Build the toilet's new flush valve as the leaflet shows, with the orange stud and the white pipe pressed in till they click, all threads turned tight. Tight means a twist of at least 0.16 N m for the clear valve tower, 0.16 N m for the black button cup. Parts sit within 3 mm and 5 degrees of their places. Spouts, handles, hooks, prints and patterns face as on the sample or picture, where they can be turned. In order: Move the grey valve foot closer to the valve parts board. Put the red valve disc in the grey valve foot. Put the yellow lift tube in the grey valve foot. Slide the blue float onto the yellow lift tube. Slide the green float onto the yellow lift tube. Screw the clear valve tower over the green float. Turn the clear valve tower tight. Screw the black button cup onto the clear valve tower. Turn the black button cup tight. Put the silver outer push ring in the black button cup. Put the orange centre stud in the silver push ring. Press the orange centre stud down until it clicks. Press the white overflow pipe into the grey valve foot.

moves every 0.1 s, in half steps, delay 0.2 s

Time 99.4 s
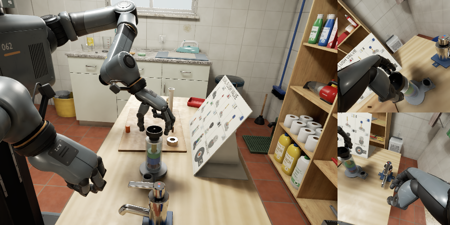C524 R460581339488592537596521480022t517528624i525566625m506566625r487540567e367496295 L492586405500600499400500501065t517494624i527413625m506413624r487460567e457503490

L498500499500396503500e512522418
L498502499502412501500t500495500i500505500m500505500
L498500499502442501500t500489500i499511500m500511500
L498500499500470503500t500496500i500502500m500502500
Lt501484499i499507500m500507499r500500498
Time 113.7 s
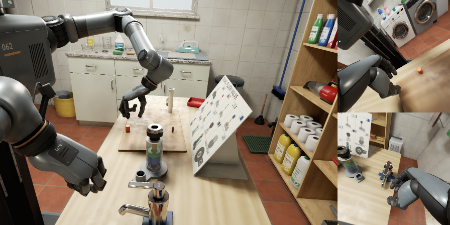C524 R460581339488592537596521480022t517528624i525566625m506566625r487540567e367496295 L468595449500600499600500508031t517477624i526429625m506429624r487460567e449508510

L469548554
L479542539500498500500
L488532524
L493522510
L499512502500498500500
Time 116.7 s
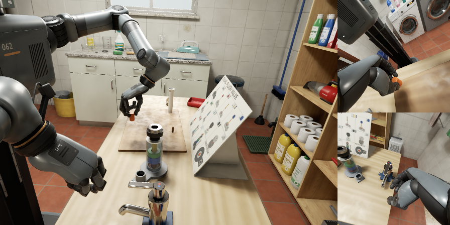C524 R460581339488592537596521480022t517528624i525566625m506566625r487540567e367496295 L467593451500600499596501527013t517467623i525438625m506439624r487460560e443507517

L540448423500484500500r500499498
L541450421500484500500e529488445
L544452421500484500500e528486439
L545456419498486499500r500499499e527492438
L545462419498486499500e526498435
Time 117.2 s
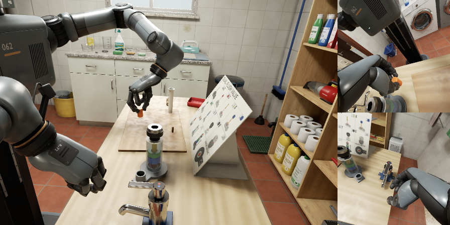C524 R460582339488592537596521480022t517528624i525566625m506566625r487540567e367496295 L479578430499600500591501541012t517467623i525438625m506439624r487459557e452504504

L544468421500484500500e523502433
L537482431500486500500e518506440
L528496446498488499500e514508453
L519508470498490499500
L509514487500492497500
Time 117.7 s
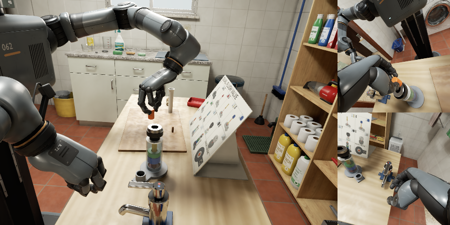C524 R460581339488592537596521480022t517528624i525566625m506566625r487540567e367496295 L490570409499600500585501552012t517467623i525438625m506439624r486458556e459503486

L502510497500494497500
L500504500500496500500
hold
hold
hold
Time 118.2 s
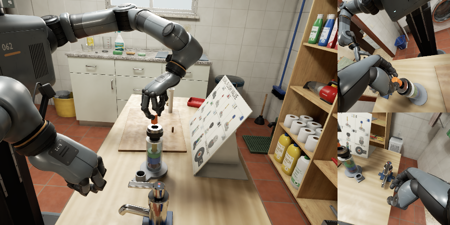C524 R460581339488592537596521480022t517528624i525566625m506566625r487540567e367497295 L492572406499600500582500558012t517467623i525438625m506439624r486458556e460505482

hold
L503506502498500503500
L506514502494500508500
L504520501
L503522500
L500522500
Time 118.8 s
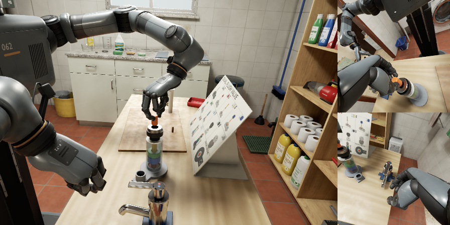C524 R459581339488592537596521480022t517528624i525566625m506566625r487540567e367497295 L492573406496600498582504558012t517467623i525438625m506439624r486458556e460507482

L500522500
L500514500
hold
hold
hold
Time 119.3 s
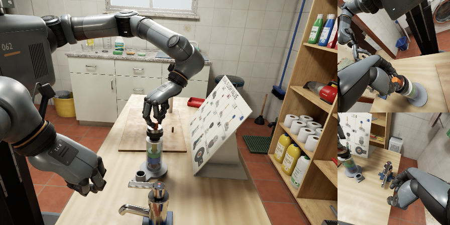C524 R460581339488592537596521480022t517528624i525566625m506566625r487540567e367497295 L493579405496600497582505557012t517467623i525438625m506439624r486458556e461510481

L499502502t501492497i500505498m500504498
Lt500499500i500501500m500501500
L500502500t500501500i500499500m500499500
Lt500501500i500498500m500498500
Lt500501500i500498500m500497500
Lt500502500i500497500m500497500
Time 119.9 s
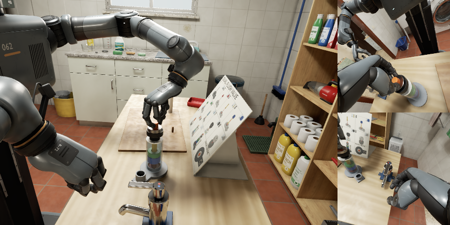C524 R460581339488592537596521480022t517528624i525566625m506566625r487540567e367497295 L493579406496600497582505557015t516469623i525437625m506438625r486458556e461511481

L500492500t500503500i500497500m500497500
L500484500m500497500r500501502e498488499
L499484502501502496500r500501505e497480500
L497488500503504492500t501498500i500503500m500503500r500502510
L498488499t501496500i500505500m500505500
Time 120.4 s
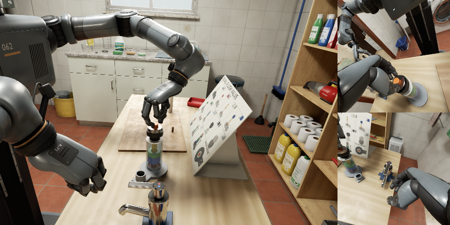C524 R460581339488592537596521480022t517528624i525566625m506566625r487540567e367496295 L493578405496600497582505557022t516472623i525433625m506434624r487458557e461510481

hold
Lt500497500i500505500m500505500
L500504500t500497500i500505500m500505500
Li500505500m500505500
Lt500497500i499505500m500505500
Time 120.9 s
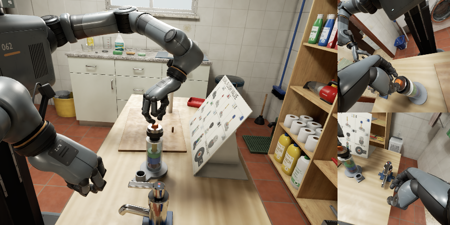C524 R460581339488592537596521480022t517528624i525566625m506566625r487540567e367496295 L493576405499600499583501556014t517469623i525438625m506438625r487460567e460507481

L499500502501500498500t500497500i499505500m500505500
Lt500497501i499506500m500505500
Lt500497501m500504500
L500500500t500496500
L500504500t500494500
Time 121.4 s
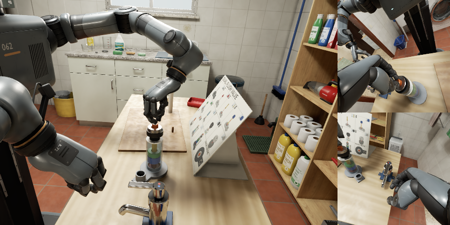C524 R460581339488592537596521480022t517528624i525566625m506566625r487540567e367496295 L493576406500600499583501556002t517465623i524446625m506446625r487460567e460507481

L500510500t500496499i500502499m500502499
L500512500t501490497i500505498m500505498r500500498
L500514500t501487495i499507497m500506497r500500497
L500520500t501491496i500504498m500503498r500500497
L502526501t501497499i500501500m500499500r500500497
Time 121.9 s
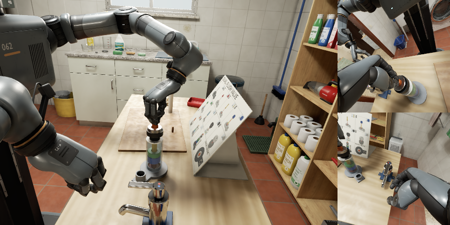C524 R460581339488592537596521480022t517528624i525566625m506566625r487540567e367496295 L492577405500600499583501556000t517460624i524449624m506450624r487460566e460508481

L504528501t501494498i500505499m500502499r500500497
L506530502r500499498
hold
L506530502
Lm500501500r500500501
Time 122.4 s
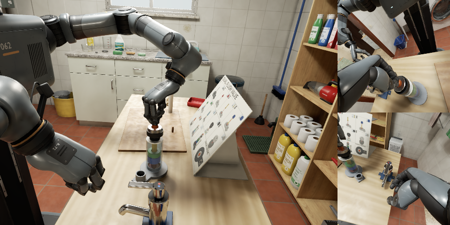C524 R459581339488592537596520480022t517528624i525566625m506566625r487540567e367496295 L492578405500600499583501556000t516461624i524452624m506452623r487460561e461508481

hold
L506528502
L505518503t501497499i500496501m500496501r500500501
L504506505t501507500i501486502m500486502r500501503
L505500503t501513500i502481501m500480501r500501504
L502494501t501513500i502480500m500482500
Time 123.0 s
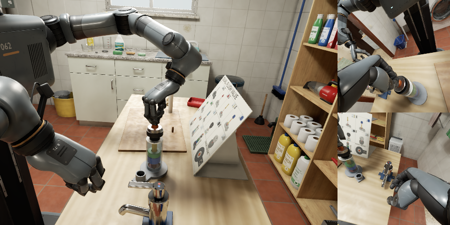C524 R459581339488592537596521480022t517528624i525566625m506566625r487540567e367497295 L492578405500600499583500556000t516462624i524451624m506450624r487459562e461509481

L497494500i502482500m500486500r500500502
L497494500i501493500m500496500
L498500499i500499500
L500506500i500502500m500502500e501496496
L502512501
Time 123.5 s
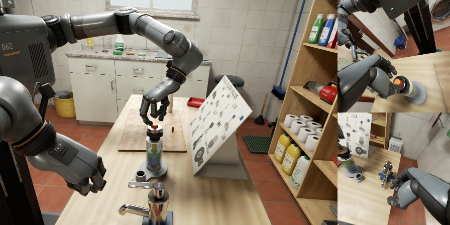C524 R459581339488592537596521480022t517528624i525566625m506566625r487540567e367496295 L492577406500600499583500556030t517475624i526429624m506429624r487460566e460508482

L501514498t500496500i500502500m500502500
L500516500t500495500i499507500m500507500
L500512500i499510500m500505500
Lt500496500i500504500m500505500
Lt500496500i500504500m500505500
